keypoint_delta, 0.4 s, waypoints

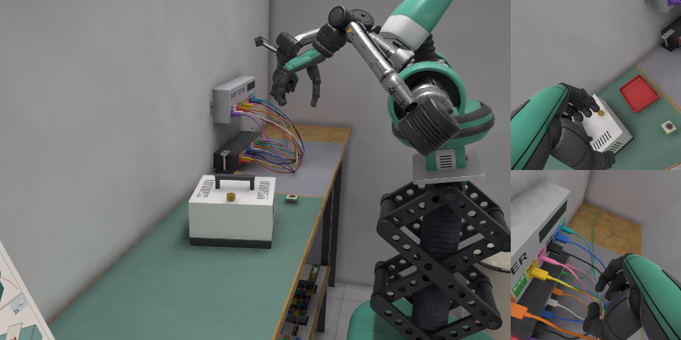R 69 307 1792, -29 96 4, 33 5 94, 8, tips 17 31 107, 18 63 108, 7 44 74, -10 40 66, -21 39 60. L 110 231 1302, 0 100 0, 96 0 -27, 61, tips 15 -9 125, 21 -85 126, 4 -85 125, -12 -86 122, -27 -87 110. Base. Camera 538, 0 30 95, 100 -1 0

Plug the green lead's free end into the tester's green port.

R560518628498500524505499511t500500500i500499500m500500500r500500500l500500500 L500500500503499499495499501t500500500i500501500m500500500r500500500l500500500 B500500500
